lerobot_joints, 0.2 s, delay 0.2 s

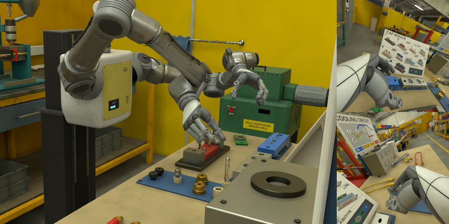R joints 124 58 -126 116 -121 86 15, 644 -319 130, 81 -7 -58, -9 -100 0, 14, tips 15 29 134, 16 72 136, 7 47 79, -11 44 71. L joints 55 52 -27 105 -105 58 -109, 628 53 181, -1 -82 -58, -100 2 0, 71, tips 12 -7 134, 25 -94 136, 7 -95 135, -11 -95 131. Torso joints 566. Base. Camera 963 -1408 484, -39 89 -24, 91 41 3
{"right_j1.pos": 124.1, "right_j2.pos": 58.4, "right_j3.pos": -126.1, "right_j4.pos": 115.7, "right_j5.pos": -120.7, "right_j6.pos": 85.9, "right_j7.pos": 15.4, "right_grip.pos": 13, "right_thumb_x.pos": 15.1, "right_thumb_y.pos": 29.5, "right_thumb_z.pos": 134.1, "right_index_x.pos": 16.2, "right_index_y.pos": 71.8, "right_index_z.pos": 135.8, "right_middle_x.pos": 7.1, "right_middle_y.pos": 47.0, "right_middle_z.pos": 79.0, "right_ring_x.pos": -10.9, "right_ring_y.pos": 43.6, "right_ring_z.pos": 70.9, "left_j1.pos": 55.0, "left_j2.pos": 52.2, "left_j3.pos": -26.8, "left_j4.pos": 105.0, "left_j5.pos": -104.9, "left_j6.pos": 57.5, "left_j7.pos": -108.9, "left_grip.pos": 68, "left_thumb_x.pos": 11.5, "left_thumb_y.pos": -7.4, "left_thumb_z.pos": 133.5, "left_index_x.pos": 25.2, "left_index_y.pos": -94.2, "left_index_z.pos": 135.5, "left_middle_x.pos": 6.7, "left_middle_y.pos": -94.8, "left_middle_z.pos": 135.3, "left_ring_x.pos": -11.3, "left_ring_y.pos": -95.1, "left_ring_z.pos": 131.5, "t1.pos": 566.2, "forward.pos": 0.0, "left.pos": 0.0, "turn_left.pos": 0.0}

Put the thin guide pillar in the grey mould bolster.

{"right_j1.pos": 120.0, "right_j2.pos": 65.9, "right_j3.pos": -126.1, "right_j4.pos": 115.0, "right_j5.pos": -128.1, "right_j6.pos": 83.5, "right_j7.pos": 11.4, "right_grip.pos": 13, "right_thumb_x.pos": 15.4, "right_thumb_y.pos": 29.3, "right_thumb_z.pos": 134.1, "right_index_x.pos": 16.1, "right_index_y.pos": 72.1, "right_index_z.pos": 135.8, "right_middle_x.pos": 7.1, "right_middle_y.pos": 47.2, "right_middle_z.pos": 79.9, "right_ring_x.pos": -10.9, "right_ring_y.pos": 43.9, "right_ring_z.pos": 70.2, "left_j1.pos": 54.9, "left_j2.pos": 52.2, "left_j3.pos": -26.8, "left_j4.pos": 105.0, "left_j5.pos": -104.8, "left_j6.pos": 57.5, "left_j7.pos": -109.0, "left_grip.pos": 68, "left_thumb_x.pos": 11.9, "left_thumb_y.pos": -7.4, "left_thumb_z.pos": 133.6, "left_index_x.pos": 25.2, "left_index_y.pos": -94.0, "left_index_z.pos": 135.6, "left_middle_x.pos": 6.7, "left_middle_y.pos": -95.1, "left_middle_z.pos": 135.3, "left_ring_x.pos": -11.3, "left_ring_y.pos": -94.9, "left_ring_z.pos": 131.5, "t1.pos": 566.7, "forward.pos": 0.0, "left.pos": 0.1, "turn_left.pos": 0.0}
